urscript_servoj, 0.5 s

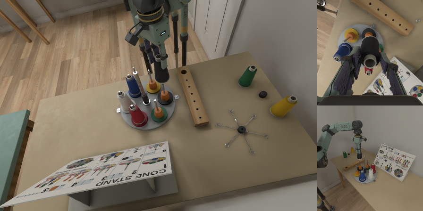R joints -54 116 64 116 56 100 -11, 582 -82 272, 1 1 -100, 87 50 1, 40. Torso joints 599. Base. Camera 973 -106 646, -50 -2 -87, 18 97 -13
servoj([-0.9450, 2.0217, 1.1176, 2.0213, 0.9707, 1.7412, -0.1855])
rq_move(170)
set_torso([0.599])
set_base([0.000, 0.000, 0.0000])

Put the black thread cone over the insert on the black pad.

servoj([-0.9488, 2.0005, 1.1402, 2.0617, 0.9869, 1.7109, -0.2034])
rq_move(190)
